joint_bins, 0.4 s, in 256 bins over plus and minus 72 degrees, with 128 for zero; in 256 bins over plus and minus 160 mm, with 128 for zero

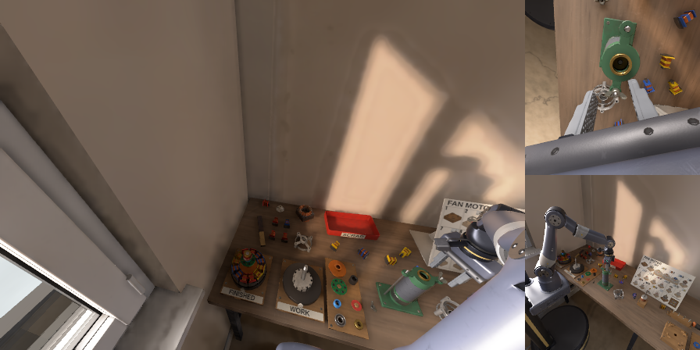R joints 35 27 86 0 67 25, 418 -253 232, 0 0 -100, 87 50 0, 43. Torso joints 523. Base. Camera 24 179 764, 77 24 -59, 30 -95 0

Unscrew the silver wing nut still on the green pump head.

130 133 124 128 126 165 101 128 128 128 128
